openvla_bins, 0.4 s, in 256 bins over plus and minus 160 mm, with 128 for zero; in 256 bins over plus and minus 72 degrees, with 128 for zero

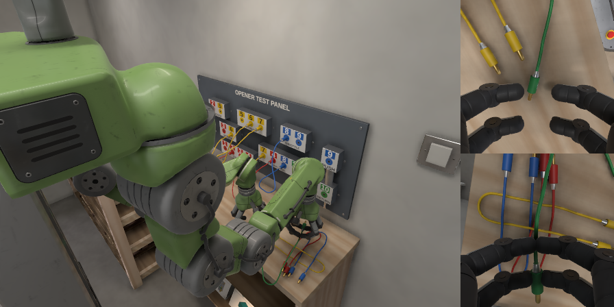R 239 268 934, 6 86 51, -88 -20 44, 0, tips 18 -7 132, 18 6 132, -18 10 129, -18 -12 129. L 80 255 1041, 14 84 53, -95 26 -15, 25, tips 18 20 131, 18 -20 131, -18 -21 130, -18 21 130. Base. Camera 805, -6 -86 -51

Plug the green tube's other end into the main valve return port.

128 128 128 128 128 128 1 128 128 128 128 128 128 128 128 128 128 128 128 129 133 126 128 134 135 35 128 125 126 128 132 126 128 132 126 128 125 126 128 128 128
